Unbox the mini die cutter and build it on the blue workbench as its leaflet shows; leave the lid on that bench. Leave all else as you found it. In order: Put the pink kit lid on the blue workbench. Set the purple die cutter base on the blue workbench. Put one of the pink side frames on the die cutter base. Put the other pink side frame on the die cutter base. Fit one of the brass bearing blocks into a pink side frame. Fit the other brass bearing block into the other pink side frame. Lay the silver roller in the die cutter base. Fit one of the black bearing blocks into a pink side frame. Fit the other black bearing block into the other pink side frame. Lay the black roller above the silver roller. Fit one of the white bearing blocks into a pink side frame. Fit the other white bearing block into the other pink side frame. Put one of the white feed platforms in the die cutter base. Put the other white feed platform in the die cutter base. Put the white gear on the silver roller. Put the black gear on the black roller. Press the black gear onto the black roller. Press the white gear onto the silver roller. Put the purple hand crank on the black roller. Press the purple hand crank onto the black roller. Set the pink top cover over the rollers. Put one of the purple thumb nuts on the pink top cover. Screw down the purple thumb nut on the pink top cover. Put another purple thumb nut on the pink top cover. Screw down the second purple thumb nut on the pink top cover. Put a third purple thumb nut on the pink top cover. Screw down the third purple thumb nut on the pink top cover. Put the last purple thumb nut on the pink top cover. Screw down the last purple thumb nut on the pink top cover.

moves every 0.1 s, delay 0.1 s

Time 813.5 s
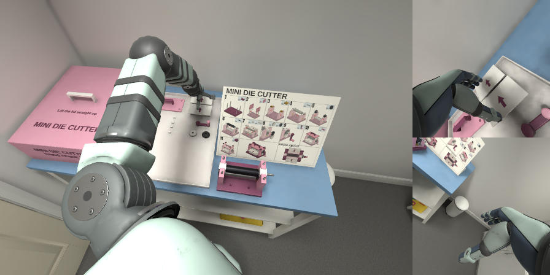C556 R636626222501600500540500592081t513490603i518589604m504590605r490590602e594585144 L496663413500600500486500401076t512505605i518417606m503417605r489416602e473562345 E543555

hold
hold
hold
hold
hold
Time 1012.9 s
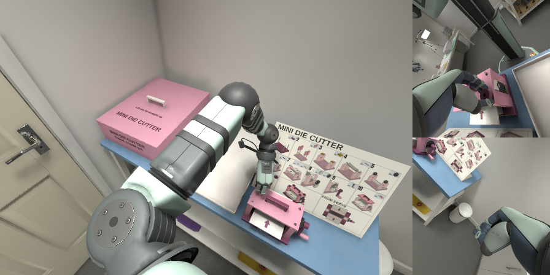C546 R632627194499600499556501583000t518537568i515538604m505537562r491534556e589522184 L551658338502600499525501597019t512478604i520447606m505445606r492464547e524563330 E554546

L498499501501534500500t501501500
L498499500500516500500t500501500i500499500
L498499500500505500500t500501500i500499500m500499500
Lt499503500i500497500m500497500
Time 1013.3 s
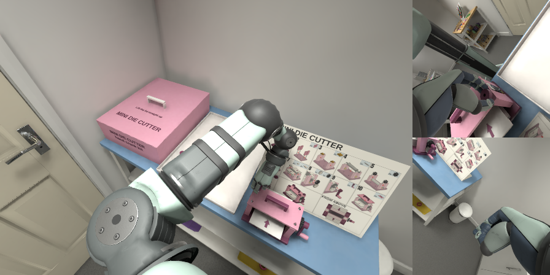C546 R632627194499600499556501583000t518537568i515538604m505537562r491534556e589522184 L551658339501600499563500578023t513479604i520445606m505444606r492464547e530565325 E554546

Lt499507500i500492500m500492499r500501502
Lt500505500i500493500m500492499r500501504
Lm500496499r500501504
Lt500500501r500501505
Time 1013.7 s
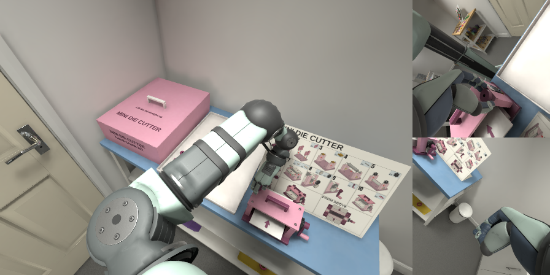C546 R632627194499600499556501583000t518537568i515538604m505537562r491534556e589522184 L551658338501600499563500577035t513485604i520438606m505436605r492465550e530565325 E554546

Lt500499500m500502500r500501505
L498500499
hold
hold
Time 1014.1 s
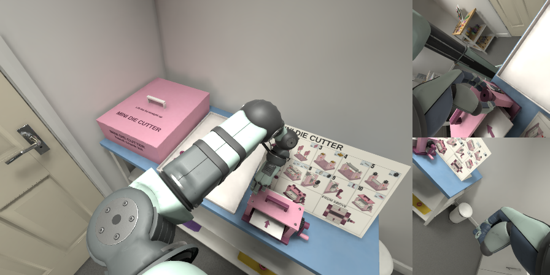C546 R632627194499600499556501583000t518537568i515538604m505537562r491534556e589522184 L551658338501600499563500578034t513484604i520437606m505437605r492466555e530565325 E554546

hold
L499500499500478500500
L500500498500456500500
L499500499499447499500
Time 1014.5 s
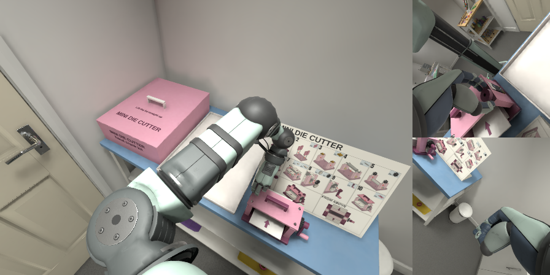C546 R632628194499600499556501583000t518537568i515538604m505537562r491534556e589522184 L552658338501600499536500593034t513484604i520437606m505438605r492466555e524563330 E554546

L498500499499447499500
L499500500500447499500e468480517
L499500499500447499500
L499500499499447499500
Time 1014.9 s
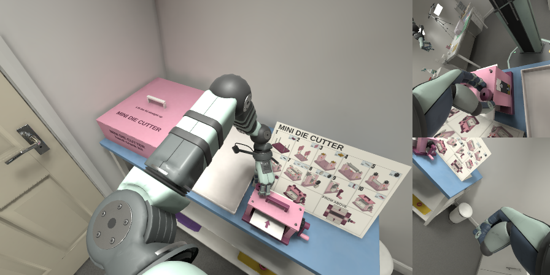C546 R632627194499600499556501583000t518537568i515538604m505537562r491534556e589522183 L552658338501600500458501591033t513484604i520437606m505438605r492466555e512554337 E554546

L500500499499448500500
L499500500500450500500
L499499500500451500500
L499499500500451500500
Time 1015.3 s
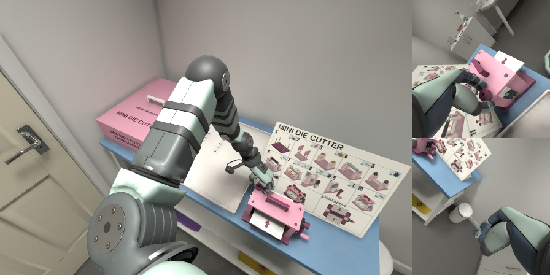C546 R632627194499600499556501583000t518537568i515538604m505537562r491534556e589522184 L552658338500600499407501537034t513484604i520437606m505438605r492466555e502547339 E554546

L500499500500452500500
L499500500500456499500
L500500500501461499500
L500499501501466500500
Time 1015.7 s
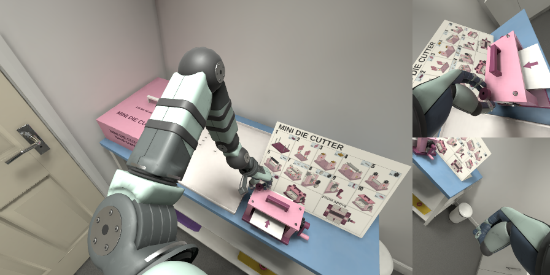C546 R632627194499600499556501583000t518537568i515538604m505537562r491534556e590522184 L552658338501600499404500472034t513484604i520437606m505438605r492466555e502544337 E554546

L500499501500471500500
L499499500500474500500
L499499499500476500500t500499500i500503499m500501500
L499499500500477500500t500496500i500506499m500505500
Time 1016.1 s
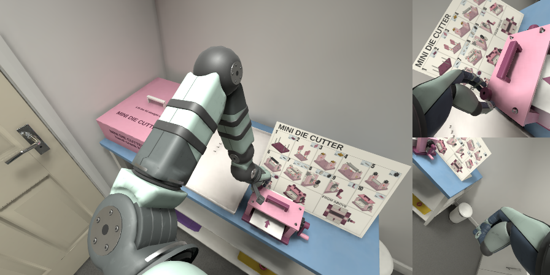C546 R632627194499600499556501583000t518537568i515538604m505537562r491534556e589522184 L552658338500600500422500437033t513484604i520438605m505438605r492466555e511542332 E554546

L499499500500478500500i500505500
L499499501500478500500t500496500i500504500m500505500
L499499501500478500500t500497500i500504500m500505500e521505486
L499500500500483500500t499497500i500505500m500505500
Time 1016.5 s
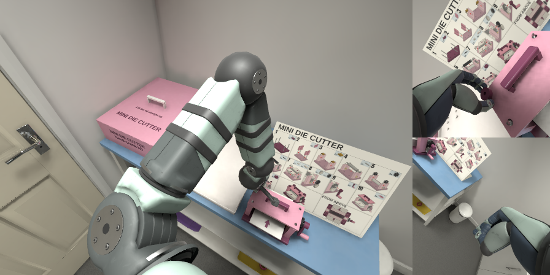C546 R632627194499600499556501583000t518537568i515538604m505537562r491534556e589522184 L552658338500600499446499416024t513480604i520443605m505444605r492466555e520543325 E554546

L499500500500491499500t500496500i500500501m500505500
L498500500500505500500t500498500i499500500m500501500
L497500500500517500500t501493498i499502499m500503498r500500499
L497500500500522500500t501489497i499505498m500505497r500500497
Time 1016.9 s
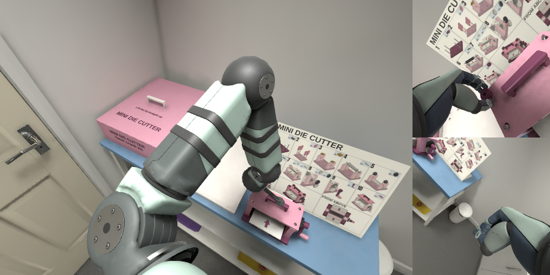C546 R632627194499600499556501583000t518537568i515538604m505537562r491534556e589522184 L552658338500600499443500418022t513478604i520444606m505445606r492466555e518543327 E554546

L498500500500523500500t501489497i499506498m500506497
L499500500500523500500t500489497i499508498m500507498
L499500499500523500500t499491498i500506499m500506499r500500498
L499500499500524500500t498492498m500505499r500500498
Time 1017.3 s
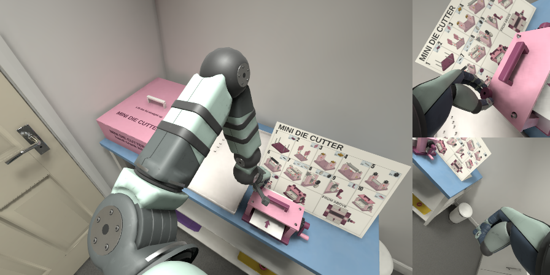C546 R632627194499600499556501583000t518537568i515538604m505537562r491534556e589522184 L552658338500600500419500442020t514477604i520444605m505446605r492466552e509542333 E554546

L499500499500527500500r500500498
L499500499500531500500t499491498m500506498r500500498
L498500499500535500500t500489497i499506498r500500498
L498500499500541500500m500507497r500499498
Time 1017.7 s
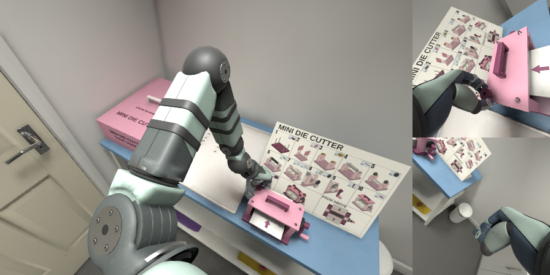C546 R632627194499600499556501583000t518537568i515538604m505537562r491534556e589522183 L552658338500600500402500482020t513477604i520445605m505445605r492466549e502544337 E554546

L498500499500546500500r500499498
L498500499500549500500
L499500498501550500500r500499499
L499500498501551500500t500491498i499505499m500506498
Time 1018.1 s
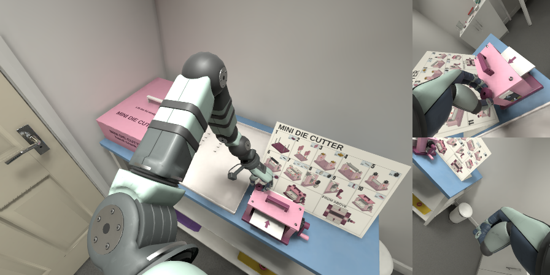C546 R632627194499600499556501583000t518537568i515538604m505537562r491534556e589522183 L552658338501600500414501550020t513477604i520445605m505446605r492465548e504548338 E554546

L498499498500552500500t500492498i499504499m500505498r500499499
L498499499500554501500
L498499499500554501500
L498499499500554501500
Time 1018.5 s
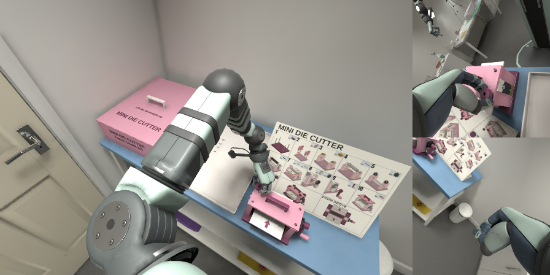C546 R632627194499600499556501583000t518537568i515538604m505537562r491534556e589522183 L552658338501600499475501597020t513478604i520445605m505446605r492464547e515557335 E554546

L498499499501554500500t500494499i500503500m500503499
L498498499501554500500t500498500i500501500m500501500
L499498499501550501500t500501500i500499500m500499500
L499498499500533501500
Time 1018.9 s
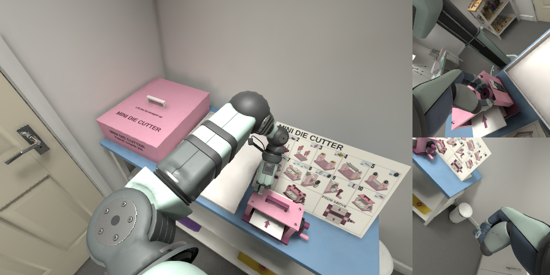C546 R632627194499600499556501583000t518537568i515538604m505537562r491534556e589522184 L552658338501600499551500586022t513479604i520444606m505445605r492464547e528564327 E554546

L499499499500516500500t500501500i500499500m500499500
Lt500501500i500499500m500499500
Lt500503500i500497500m500497500
Lt500504500i500495500m500493500r500501503
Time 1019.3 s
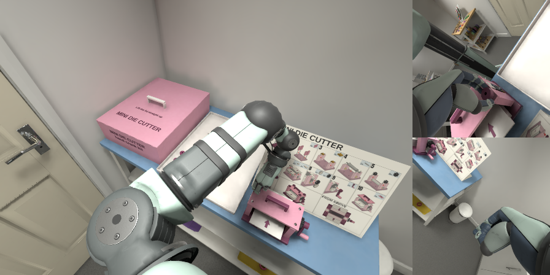C546 R632627194499600499556501583000t518537568i515538604m505537562r491534556e589522184 L552658338501600499563500577025t513480604i520442605m505444605r492464547e530565324 E554546

L498499500r500502505
Lr500502505
L498499499500496500500r500501505
L498500499500478500500r500500504
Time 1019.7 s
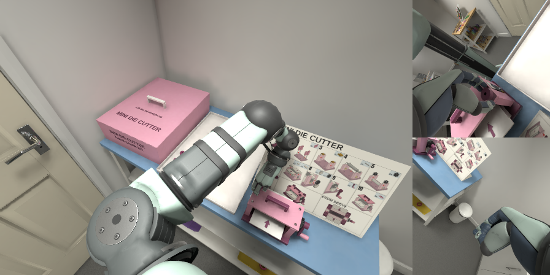C546 R632627194499600499556501583000t518537568i515538604m505537562r491534556e589522184 L552658338501600499561500579033t513483604i520438606m505437605r492466552e530565325 E554546

L498501500500458500500r500500503
L497500500499449499500
L497500500499447499500r500500501e467482522
L498500500500447499500
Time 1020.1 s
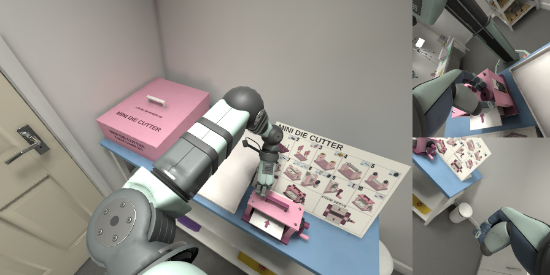C546 R632627194499600499556501583000t518537568i515538604m505537562r491534556e589522183 L552658338501600499496501600033t513483604i520438606m505437605r492466555e518559334 E554546

L499499499500447499500
L499499499499447499500
L500500499499448500500
L499500500500450500500
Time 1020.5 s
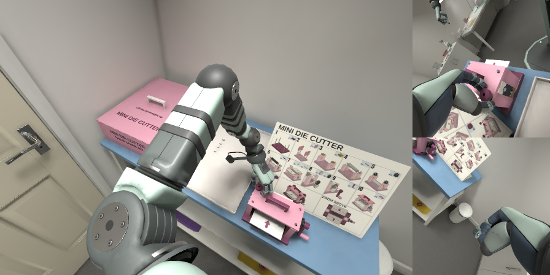C546 R632628194499600499556501583000t518537568i515538604m505537562r491534556e590522184 L552658338501600499426501568033t513483604i520438606m505437605r492466555e506551339 E554546

L499500500500451500500
L499500500500451500500
L499499500500452499500
L500499500500456499500
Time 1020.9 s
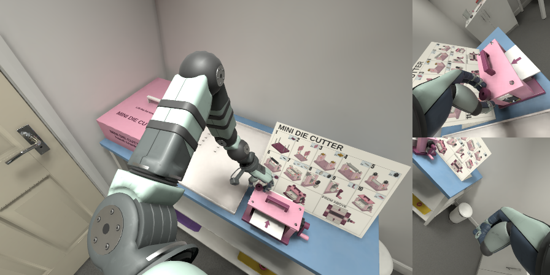C546 R632627194499600499556501583000t518537568i515538604m505537562r491534556e590522184 L552658338500600499400500502033t513483604i520438606m505437605r492466555e500546339 E554546

L500499500500461500500
L500499500501466500500
L500499500501470500500e518497490
L499500500500474500500
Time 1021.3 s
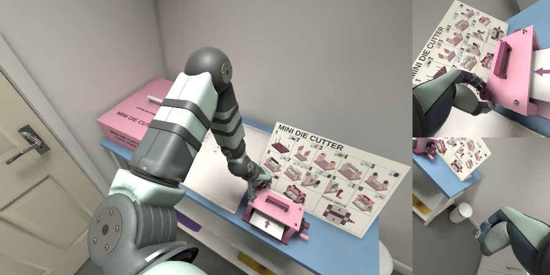C546 R632628194499600499556501583000t518537568i515538604m505537562r491534556e590522184 L552658338500600500412500452033t513483604i520438606m505437605r492466555e506543335 E554546

L499500500500476500500t500499500i500502500m500502500
L499499501500477500500t500495500i500506500m500505500
L499498501500478500500
L499499500500478500500i500506500m500505500
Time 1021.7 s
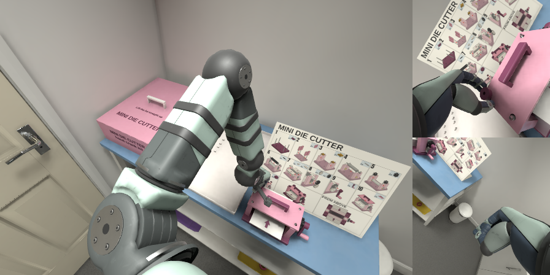C546 R632628194499600499556501583000t518537568i515538604m505537562r491534556e589522184 L552658338500600499433500425026t513480604i520442606m505441605r492466555e515543330 E554546

L499500500500478500500t499496500i500506500m500505500
L499499501500483500500i500501500m500505500
L498499500500491500500t500501500m500505500
L497500500500505500500t501497499i499504499m500501499
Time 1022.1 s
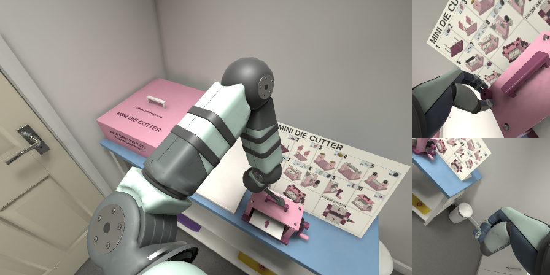C546 R632628194499600499556501583000t518537568i515538604m505537562r491534556e589522184 L552658338500600499453499412022t512479605i520444606m505445606r492466555e521544325 E554546

L498500500500517500500t502492498i499507498m500503498r500500498
L498500500500522500500t502490498
L498500500500523499500i499507498m500504498r500500497
L498500499500523499500t500491498i499508498
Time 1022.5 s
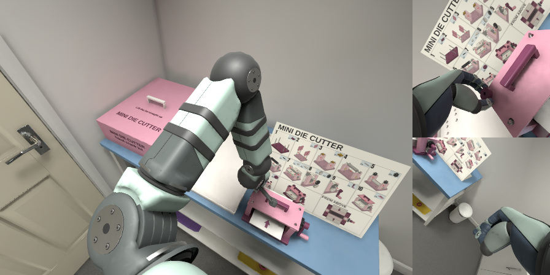C546 R632627194499600499556501583000t518537568i515538604m505537562r491534556e589522183 L552658338501600500430500429020t514477604i520445606m505446605r492466553e513543330 E554546

L498500499500523500500t500490498r500500498
L498500499500525501500t500489497i499509498m500505499r500500498
L499500499500527500500r500500498
L499500499500531500500m500505498r500500498
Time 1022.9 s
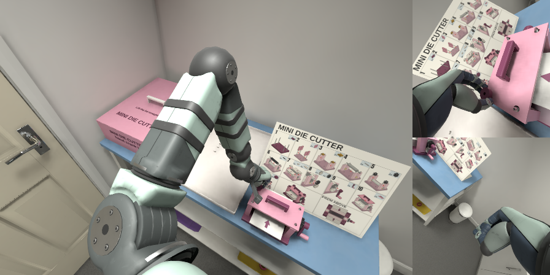C546 R632628194499600499556501583000t518537568i515538604m505537562r491534556e589522183 L552658338500600500409500458019t513477604i520445606m505446605r492466551e504543336 E554546

L498500499500535500500r500500498
L498500498500540500500
L498500498500546500500r500499498
L498500498500549500500
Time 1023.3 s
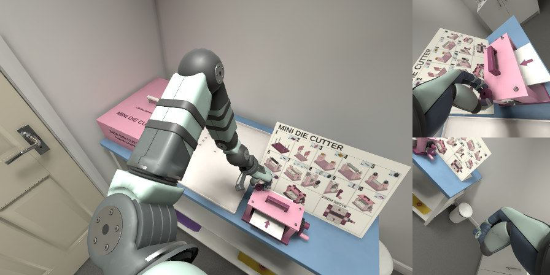C546 R632627194499600499556501583000t518537568i515538604m505537562r491534556e590522183 L552658338501600499401501516019t512477604i520445606m505445605r492466549e500546339 E554546

L498500498501550500500
L498500499501551500500
L499499499501553501500r500499499
L499499498501554501500
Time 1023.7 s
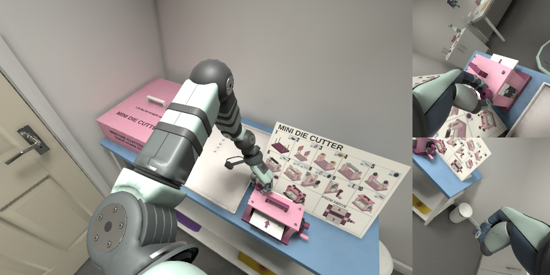C546 R632628194499600499556501583000t518537568i515538604m505537562r491534556e589522183 L552658338501600500439501579019t512477604i520445606m505445605r492465548e508552338 E554546

L498499498501554501500
L498499499500554501500
L498499499500554501500t501491498i499506498m500503499
L498498499501553500500t500497500i500502500m500501500
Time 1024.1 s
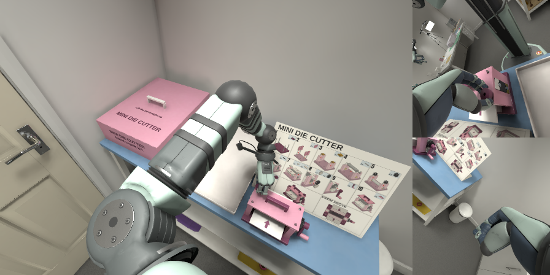C546 R632628194499600499556501583000t518537568i515538604m505537562r491534556e589522183 L552658338501600499516501599019t512478604i520446606m505446605r492464547e521562332 E554546

L499498499501550500500t500501500i500499500m500499500
L499498499501534501500
L499499499500516501500t500501500i500499500m500499500
L498499500500505500500m500498500
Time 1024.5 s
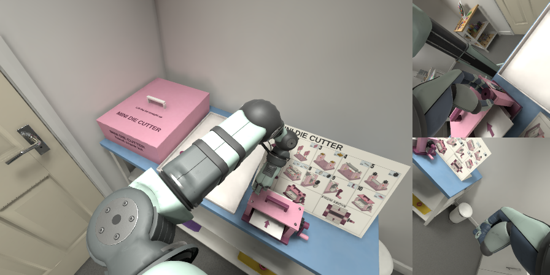C546 R632628194499600499556501583000t518537568i515538604m505537562r491534556e589522184 L552658338501600499563500578023t512479604i521444606m505445605r492464547e530565325 E554546

Lt500503500i500497500m500497500
Lt500506500i500493499m500494500r500501502
Lt500504500r500501504
Li499496499m500496500r500501504
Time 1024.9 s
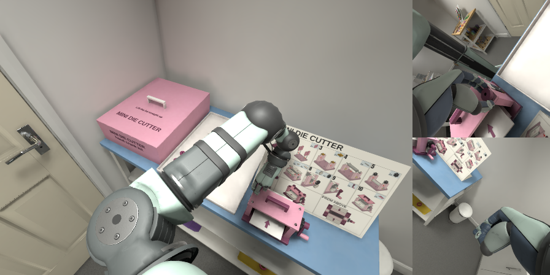C546 R632628194499600499556501583000t518537568i515538604m505537562r491534556e589522183 L552658338501600499563500577032t512484605i521438605m505440605r492465549e531565324 E554546

L499500500500496500500r500501505
L498500500500478499500r500501505
L497501500499458499500
L497500500499448499500
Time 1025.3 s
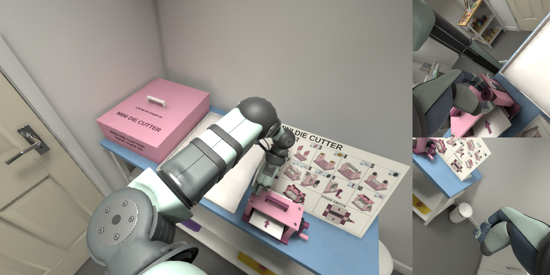C546 R632628194499600499556501583000t518537568i515538604m505537562r491534556e589522184 L552658338501600499536500593034t512484605i520437605m505438605r492466555e524564330 E554546

L497500500499447500500t501500500e467483521
L498499499499447499500
L499499499500447499500
L499499499500447500500
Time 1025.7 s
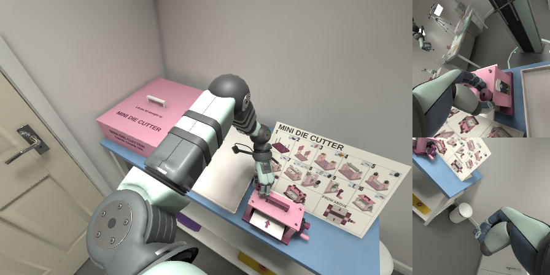C546 R632627194499600499556501583000t518537568i515538604m505537562r491534556e589522183 L552658338501600499458501591034t513484605i520437605m505439605r492466555e512554337 E554546

L500500499499448500500m500499501
L500500500500449499500
L499500500500451499500
L499500500500452500500
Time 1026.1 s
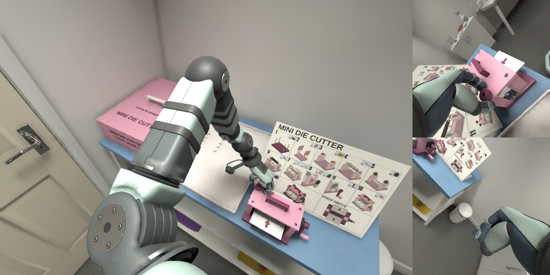C546 R632627194499600499556501583000t518537568i515538604m505537562r491534556e589522184 L552658338501600499407501537034t513484605i520437605m505437606r492466555e501548339 E554546

L499500500500453500500
L500499500500456500500e500494498
L500499500500460500500
L500499501500466500500
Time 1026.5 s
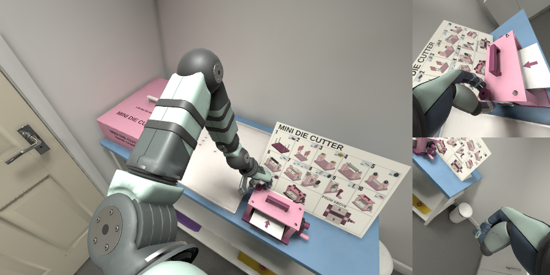C546 R632628194499600499556501583000t518537568i515538604m505537562r491534556e590522184 L552658338500600499404500472034t513484605i520437605m505437606r492466555e501545338 E554546

L499500500500471500500
L499499500501474500500
L499499500501476500500t500498500i500501501m500503500
L500499500500477499500t500495500i500504501m500506500
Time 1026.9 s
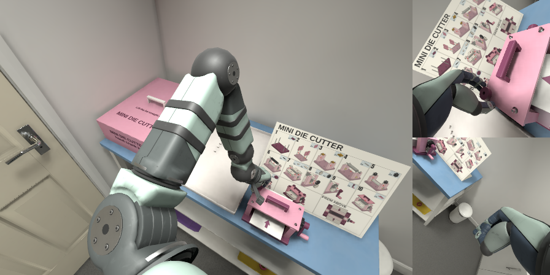C546 R632628194499600499556501583000t518537568i515538604m505537562r491534556e590522184 L552658338500600500422500437034t513484605i520437605m505438606r492466555e510543333 E554546

L499499500500477499500i500504500
L498499501500477500500t500495500i500506500m500506500
L499499501500478500500t500496500i500507500m500506500
L499499500500484500500t500496500m500506499
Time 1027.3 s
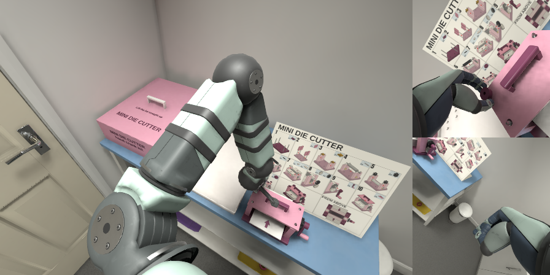C546 R632628194499600499556501583000t518537568i515538604m505537562r491534556e589522184 L552658338501600499446500416022t513479605i520443606m505445606r492466555e519544327 E554546

L499500500500492500500t500501500i500507500m500501499
L498500500500505500500t501496499i500503499m500503498
L498500499500517500500t502491498i499504498m500505498r500500499
L498500499500522500500t502486496i499506497m500508497r500500497
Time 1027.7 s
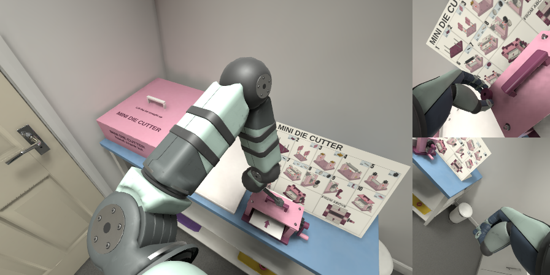C546 R632628194499600499556501583000t518537568i515538604m505537562r491534556e589522184 L552658338500600500442500418020t513478605i520445606m505446605r492466555e518544328 E554546

L498500499500522500500t501491497i499505498m500506498
L498500499500522500500t500490497i499507498
L499500499500523500500r500500498
L499500498500525500500t500489498i499508498m499507498r500500498
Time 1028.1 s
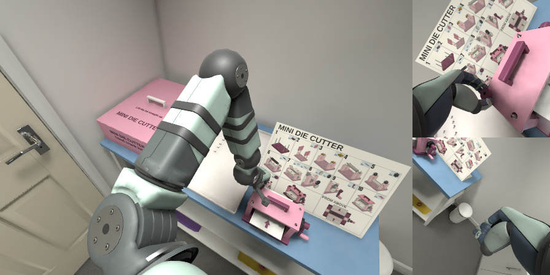C546 R632628194499600499556501583000t518537568i515538604m505537562r491534556e589522183 L552658338500600500419500441019t513477604i520445605m506446605r492466552e508543334 E554546

L499500498500527500500t501488497r500500498
L498500498500531500500r500500498e479507512
L498500498500535500500r500500498
L498500498500541500500
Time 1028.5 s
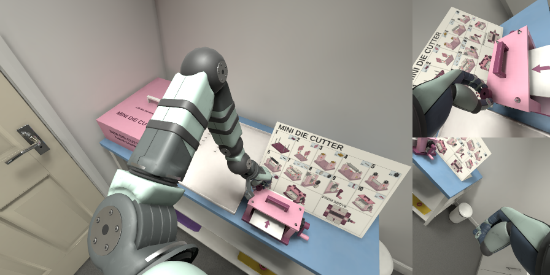C546 R632627194499600499556501583000t518537568i515538604m505537562r491534556e589522183 L552658338501600500402501482019t513477604i520445605m505446606r492466549e500545338 E554546

L498500498500546501500
L498500498500549501500t501488497r500499499
L498500498500550501500
L498500498500552500500
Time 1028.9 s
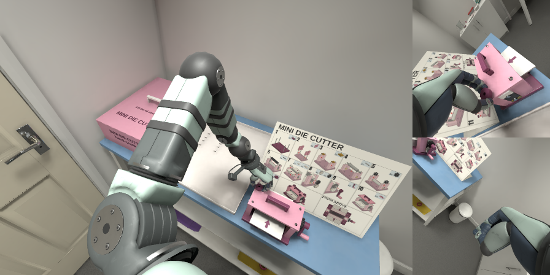C546 R632627194499600499556501583000t518537568i515538604m505537562r491534556e589522183 L552658338501600500413501550019t512477604i520445605m504447606r492466548e502548339 E554546

L498499499500553500500
L498499499501554501500r500499499
L498499499501554501500
L498499499501554501500
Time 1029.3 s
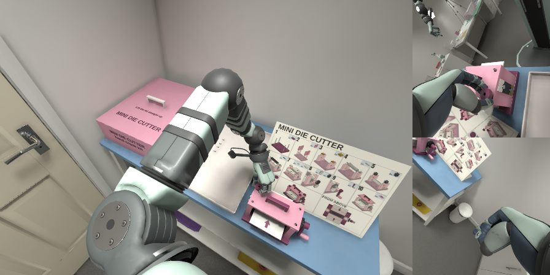C546 R632627194499600499556501583000t518537568i515538604m505537562r491534556e589522183 L552658338502600499476501597019t513477604i520445605m504447606r492465547e514557336 E554546

L498499499501553501500t500491498i500506499m500505498
L498498499501553501500t500497499i500502499m500502499
L499498500500550501500t500501500i500499500m500499500
L499498500500534500500
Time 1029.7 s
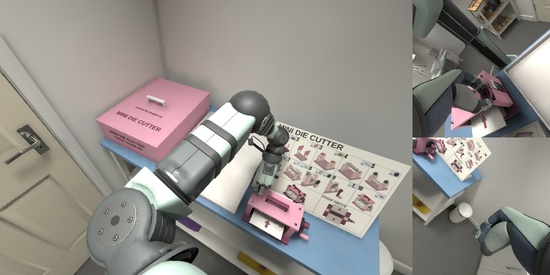C546 R632627194499600499556501583000t518537568i515538604m505537562r491534556e589522184 L552658338501600499551501586021t513478604i520444605m504446606r492464547e527564327 E554546

L498498500500516500500t500501500i500499500m500499500
L498499500500505500500t500501500m500499500
Lt500503500i500498500m500497500
Lt500506500i500494500m500491500r500501503
